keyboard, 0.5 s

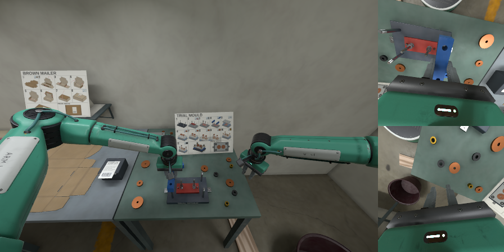R 288 562 361, 1 100 0, -59 0 81, 26. L -86 568 357, -1 100 1, -100 -1 -1, 30. Base. Camera 719, 0 59 81, 100 0 0

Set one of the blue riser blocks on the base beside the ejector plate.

L> f14 x29
